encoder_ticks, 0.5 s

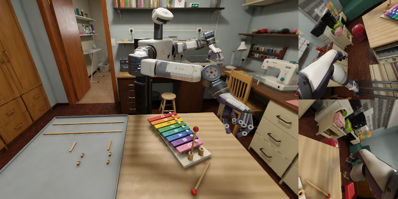R joints 92 58 -95 73 55 -50 18, 711 -506 210, 14 -42 -89, 99 6 12, 18, tips 15 31 124, 24 63 125, 6 63 125, -10 40 66, -22 39 60. L joints 97 68 -74 129 -94 75 -144, 451 200 309, 0 0 -100, -88 48 0, 96, tips 15 12 123, 21 -106 124, 4 -106 125, -13 -107 122, -28 -104 102. Torso joints 707. Base. Camera 691 -992 533, -53 72 -45, 81 59 -1
3098,2710,963,2874,2670,1478,2257,18,15,31,124,24,63,125,6,63,125,-10,40,66,-22,39,60,3157,2816,1204,3518,974,2903,406,96,15,12,123,21,-106,124,4,-106,125,-13,-107,122,-28,-104,102,707,0,0,2048

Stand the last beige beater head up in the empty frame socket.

2991,2799,1046,2705,3062,1632,1976,18,15,31,124,24,64,126,6,63,125,-10,40,66,-21,39,60,3156,2816,1204,3517,972,2903,406,96,15,12,123,21,-106,124,4,-106,125,-13,-107,122,-28,-104,102,708,0,0,2048
